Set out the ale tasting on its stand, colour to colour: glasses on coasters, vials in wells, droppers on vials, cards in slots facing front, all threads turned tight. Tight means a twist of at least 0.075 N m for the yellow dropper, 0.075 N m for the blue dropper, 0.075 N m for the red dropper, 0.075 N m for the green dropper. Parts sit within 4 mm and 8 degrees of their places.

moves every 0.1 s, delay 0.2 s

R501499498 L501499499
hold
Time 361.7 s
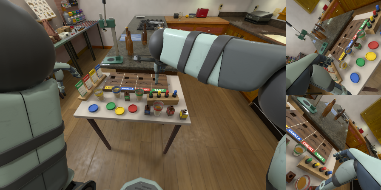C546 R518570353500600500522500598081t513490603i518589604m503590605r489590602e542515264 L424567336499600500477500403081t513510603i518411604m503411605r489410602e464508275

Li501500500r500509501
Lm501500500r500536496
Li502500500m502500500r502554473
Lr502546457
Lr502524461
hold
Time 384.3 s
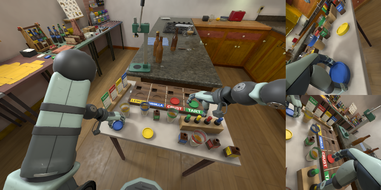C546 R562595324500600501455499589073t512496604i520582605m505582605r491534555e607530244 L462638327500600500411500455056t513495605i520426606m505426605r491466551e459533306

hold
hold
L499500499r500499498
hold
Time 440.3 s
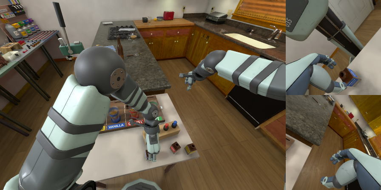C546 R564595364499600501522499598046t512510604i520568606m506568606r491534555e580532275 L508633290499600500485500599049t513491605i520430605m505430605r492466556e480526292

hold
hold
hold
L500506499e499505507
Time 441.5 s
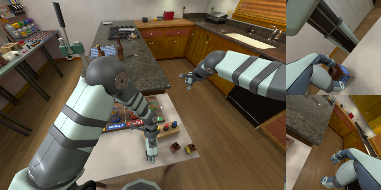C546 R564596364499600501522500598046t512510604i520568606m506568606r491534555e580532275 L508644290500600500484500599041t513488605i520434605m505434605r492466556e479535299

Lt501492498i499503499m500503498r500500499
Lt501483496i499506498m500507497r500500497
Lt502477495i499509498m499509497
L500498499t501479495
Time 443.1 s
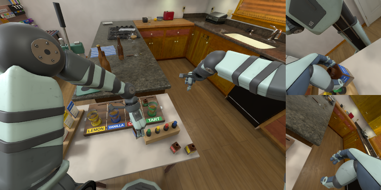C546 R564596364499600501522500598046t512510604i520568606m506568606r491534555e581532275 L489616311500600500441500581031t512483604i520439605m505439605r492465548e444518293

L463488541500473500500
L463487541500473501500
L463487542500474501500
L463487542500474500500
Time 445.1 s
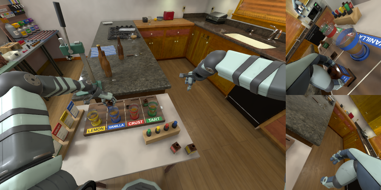C546 R564595364499600501522499598046t512510604i520568606m506568606r491534555e581532275 L444636363500600500402500482031t512483604i520439605m505439605r492464547e414547304

hold
hold
L502498498
hold
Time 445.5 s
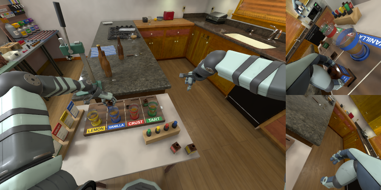C546 R564595364500600501522499598046t512510604i520568606m506568606r491534555e581532275 L444636363500600500402500482031t512483604i520439605m505439605r492464547e414547304

hold
hold
L500501498500500499500
L500503498499500499500
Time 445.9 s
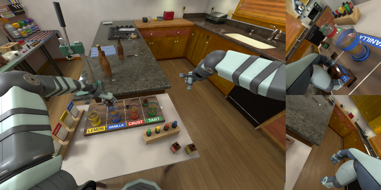C546 R564595364500600501522499598046t512510604i520568606m506568606r491534555e581532275 L444636363500600500402500482031t512483604i520439605m505439605r492464547e414547304

L500507498
L501511498
L501512498
L500510499
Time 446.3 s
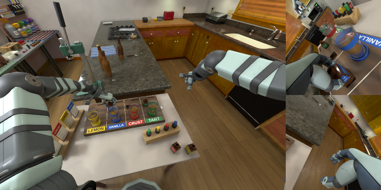C546 R564595364500600501522499598046t512510604i520568606m506568606r491534555e581532275 L444639363501600499402501482031t512483604i520439605m505439605r492464547e414549305

L500505498
L501501498
hold
hold
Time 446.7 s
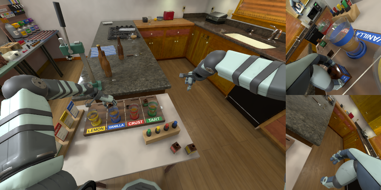C546 R564595364500600501522499598046t512510604i520568606m506568606r491534555e581532275 L444643362501600499402501482031t512483604i520439605m505439605r492464547e414551305

L501499499t501489498i500505499m500505499
L501500499t501500500i500501500m500501500
Lt500501500i500499500m500499500
L500500498
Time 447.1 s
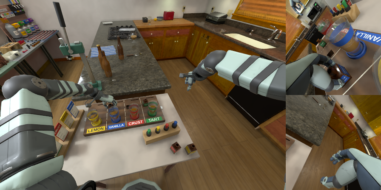C546 R564595364500600501522499598046t512510604i520568606m506568606r491534555e581532275 L444643363501600499402501482032t512483604i520439605m505439605r492464547e414551306

L500500498t499500500i500499500m500499500
Lt500501500i500499500m500499500
Lt500505500i500495500m500495500
Lt500506500i500494500m500494500r500501504
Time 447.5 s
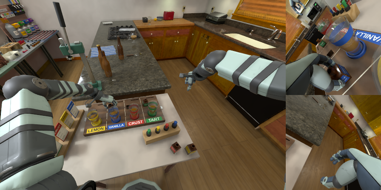C546 R564595364500600501522499598046t512510604i520568606m506568606r491534555e581532275 L444643363501600499402501482035t512486605i520438605m505438605r492464547e414552306

Lt500504500r500502505
Lt500501500i500498500r500502506
L501492499r500501505
L501481499
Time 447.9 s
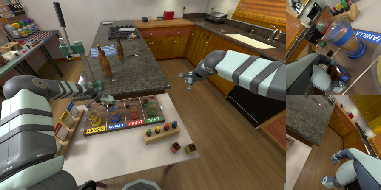C546 R564595364500600501522499598046t512510604i520568606m506568606r491534555e581532275 L444643362501600499402501482046t512490605i520432605m505432605r492466551e414552306

L501466498t500502500i500498500m500498500
L502452497r500500501
L511449492500499500500
L525455483500498500500
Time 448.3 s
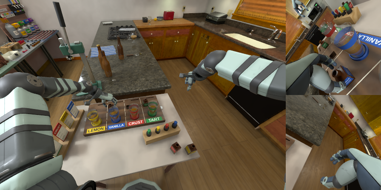C546 R564595364500600501522500598046t512510604i520568606m506568606r491534555e581532274 L444634362501600499402501482047t512491605i520431605m505431605r492466555e413544302

L538470475500497501500
L545486470500496501500e511475487
L549497467500495500500
L549501467500495500500
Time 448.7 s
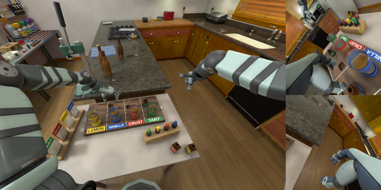C546 R565595364500600501522499598046t512510604i520568606m506568606r491534555e581532275 L453619357501600500402501479049t512492605i520430605m506430605r492466555e416532296

L549502467500495500500
L550502467500495500500
L550502466500495500500
L550502466500496500500
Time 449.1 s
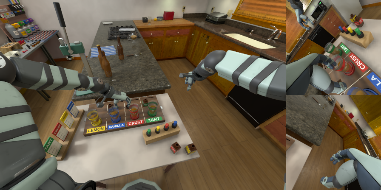C546 R564595364500600501522500598046t512510604i520568606m506568606r491534555e581532275 L475619342501600499404500471049t512492605i520430605m506430605r492466555e424523293

L550502467500496500500
L550502467500495500500
L549502467500495500500
L549502467500495500500
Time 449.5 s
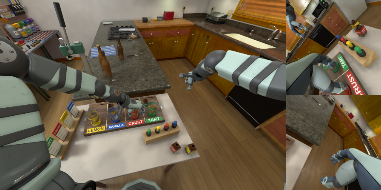C546 R564595364499600501522499598046t512510604i520568606m506568606r491534555e581532275 L496620329500600499406500465049t512492605i520430605m505430605r492466555e438519293

L549503467500495500500
L549503466500495500500
L549503466500495499500e550499489
L549502467501495499500e549502485
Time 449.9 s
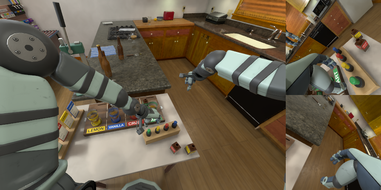C546 R564595364499600501522499598046t512510604i520568606m506568606r491534555e580532275 L514621317499600499409499458049t512492605i520430605m505430605r492466555e453517291

L547508469500496500500e549508486
L544516471500496500500e544518498
L532522478500497500500e531526512
L517524488500498499500e518528520
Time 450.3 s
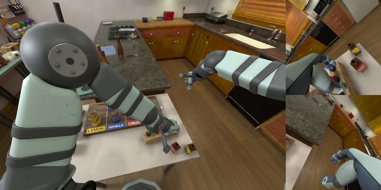C546 R564595364499600501522499598046t512510604i520568606m506568606r491534555e580532275 L537625303499600500412499452049t512492605i520430605m505430605r492466555e478519285

L505518496e508521517
L499508498e502510509
Le500503503
hold
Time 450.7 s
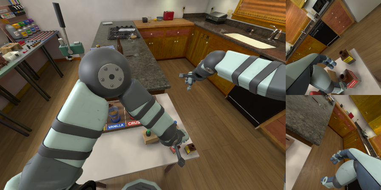C546 R564596364499600501522500598046t512510604i520568606m506568606r491534555e580532275 L544634298499600500414499450049t512492605i520430605m506430605r492466555e483527290

hold
hold
hold
L498500501
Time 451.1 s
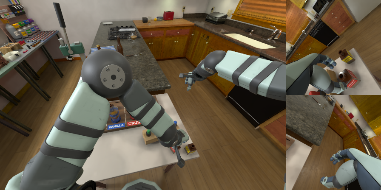C546 R564595364499600501522499598046t512510604i520568606m506568606r491534555e580532275 L544634298499600500414500450049t512492605i520430605m506430605r492466555e483527291

L497500501
hold
hold
hold
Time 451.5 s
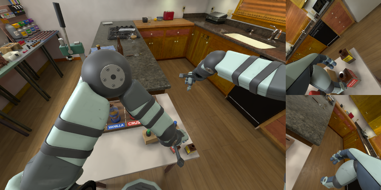C546 R564596364499600501522499598046t512510604i520568606m506568606r491534555e580532275 L543634298499600500414499450049t512492605i520430605m505430605r492466555e482527291

L499506499e500510509
L499513499500499500500e500518517
L499520499e501526521
L499524500t500498500i500502500m500502500e502529521
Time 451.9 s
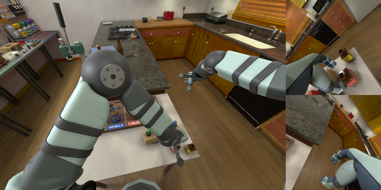C546 R564596364499600501522499598046t512510604i520568606m506568606r491534555e580532275 L543635298499600500414499450049t512492605i520430605m505430605r492466555e482528292

L499522499t500495500i500505500m500505500e503524515
L499515499t500491500i500509500m500509500e503516508
L499507498t500489500m500510500
Lt501495500i500502500m500503500
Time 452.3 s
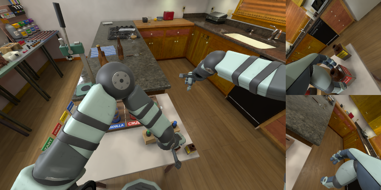C546 R564596364499600501522500598046t512510604i520568606m506568606r491534555e580532275 L543644298499600499414499449046t512490605i520432605m505431605r492466555e483539300

Lt501488498i499505499m500505498r500500498
Lt502480495i499509498m499508497
Lt501480495i499511498m499510497r500500497
Lt501480495i499512498m499511497
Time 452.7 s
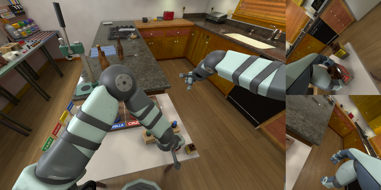C546 R564595364499600501522499598046t512510604i520568606m506568606r491534555e580532275 L543646298499600500414499449033t513483605i520437605m506438605r492466555e484540300

Lr500500498
Lm500511497r500500498
Lt501479494r500500498
L499499499
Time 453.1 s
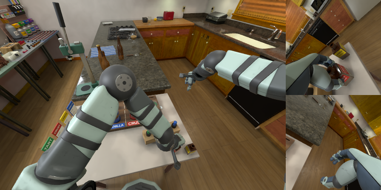C546 R564595364499600501522499598046t512510604i520568606m506568606r491534555e580532275 L543646298499600500414499449031t512482605i520439605m505439605r492466552e484540300

Lr500500498
hold
hold
L499489499r500499498
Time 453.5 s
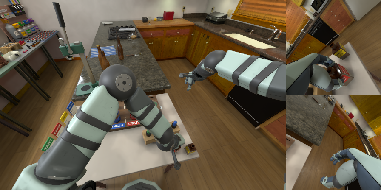C546 R564595364499600501522499598046t512510604i520568606m506568606r491534555e580532275 L543646298499600500414499449031t512482604i520439605m505438605r492466550e484540300

L499476499
L498461499
L498450500
L496443502r500499499
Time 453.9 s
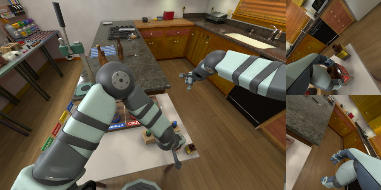C546 R564595364499600501522500598046t512510604i520568606m506568606r491534555e580532275 L543641298499600500414499449031t512482604i520439605m505438605r492466548e482537299

L492444506500501500500
L484454515500503500500
L475466524500504500500
L466481533500504500500
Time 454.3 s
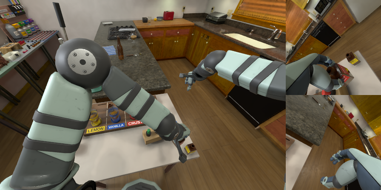C546 R564595364499600501522499598046t512510604i520568606m506568606r491534555e580532275 L541617300500600500413500450031t512482604i520439605m505438605r492465547e466520292

L461492538500505500500e448509517
L459498540499506500500
L458499540499506500500
L459498540500506500500
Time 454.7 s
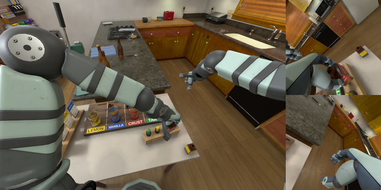C546 R564596364499600501522499598046t512510604i520568606m506568606r491534555e580532275 L527610314500600500410500456031t512482604i520439605m505438605r492464547e445522297

L460497539501506500500
L460498539500506500500
L460498540500505500500
L460498540500505500500
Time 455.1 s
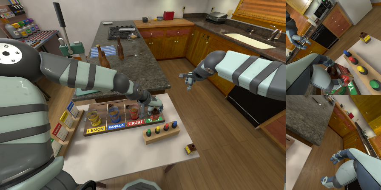C546 R564596364499600501522499598046t512510604i520568606m506568606r491534555e581532275 L513609329500600499407500463031t512482604i520439605m505438605r492464547e432526298

L460498540500506500500
L460498540500506500500
L460498539500505500500
L460499539500505500500
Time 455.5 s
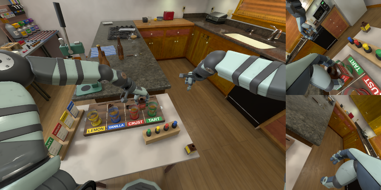C546 R564596364499600501522499598046t512510604i520568606m506568606r491534555e581532275 L496609346501600498404500471031t512482604i520439605m505438605r492464547e422531299

L462503537500505501500
L471521528500504501500
L482540518501503500500
L491552509
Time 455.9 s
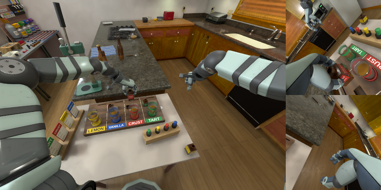C546 R564595364500600501522499598046t512510604i520568606m506568606r491534555e581532275 L478610365500600498402500480031t512482604i520439605m505438605r492464547e421538303

L496552504
L499542500500500500500e503529513
L500529498
L501515498
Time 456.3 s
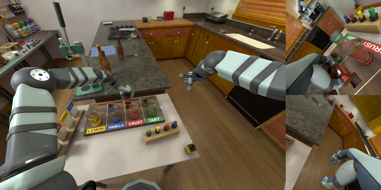C546 R564596364500600501522499598046t512510604i520568606m506568606r491534555e581532274 L474631368501600498402500482031t512482604i520439605m505438605r492464547e422550309

L501506498
hold
hold
hold
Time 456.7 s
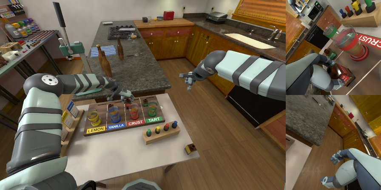C546 R564595364500600501522499598046t512510604i520568606m506568606r491534555e581532275 L474637369501600498402501482031t512482604i520439605m505438605r492464547e422553311

hold
hold
L502498498
hold
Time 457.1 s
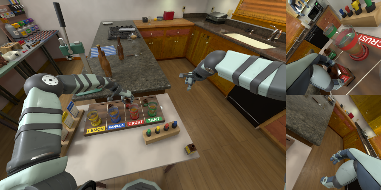C546 R564595364499600501522499598046t512510604i520568606m506568606r491534555e581532275 L474637369501600498402500482031t512482604i520439605m505438605r492464547e422553311

hold
hold
L500501499
L501503499
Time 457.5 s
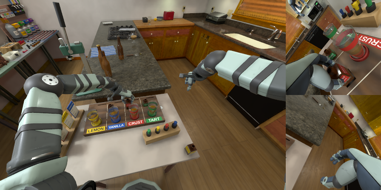C546 R564595364499600501522499598046t512510604i520568606m506568606r491534555e581532275 L474637368501600498402500482031t512482604i520439605m505438605r492464547e423553311

L501508499
L501511499
L500512498
L500510498
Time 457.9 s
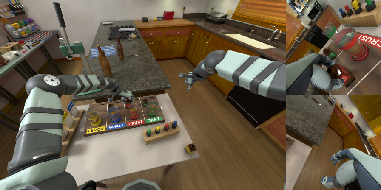C546 R564595364499600501522499598046t512510604i520568606m506568606r491534555e581532275 L474639369501600498402500482031t512482604i520439605m505438605r492464547e423555311

L500505499
hold
hold
L500499498
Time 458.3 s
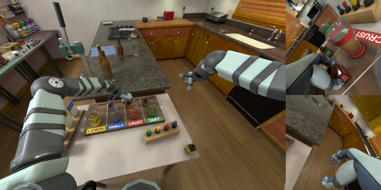C546 R564595364500600501522499598046t512510604i520568606m506568606r491534555e581532275 L474643369501600498402500482031t512482604i520439605m505438605r492464547e424557312

hold
hold
Lt501489498i500506499m500505499
L501500499t500499500i500501500m500501500
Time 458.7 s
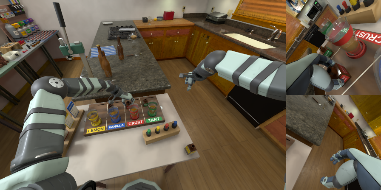C546 R564595364499600501522499598046t512510604i520568606m506568606r491534555e581532275 L474643369501600498402500482031t512482604i520439605m505438605r492464547e423557312

Lt500501500i500499500m500499500
L501500498
L500500498t500500499i500499500m500499500
Li500498500m500499500
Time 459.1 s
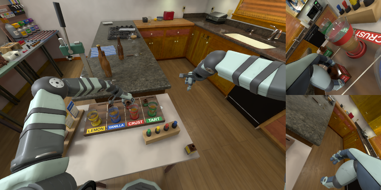C546 R564595364499600501522499598046t512510604i520568606m506568606r491534555e581532275 L474643369501600498402501482035t512485605i520438606m505437606r492464547e424557312

L500500499t500505500i500495500m500495500
Lt501507500i500494500m500494500r500501504
Lt501506501i500496500r500502506
L501497499t501502500m500498500r500501507
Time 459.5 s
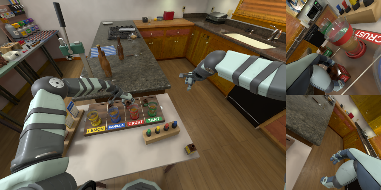C546 R564595364499600501522499598046t512510604i520568606m506568606r491534555e581532275 L474644369501600498402500482040t512487604i520434606m505434606r492464547e424558312

L500489498
L500478498t500501500i500498500m500499500r500500503
L501463498
L505453495
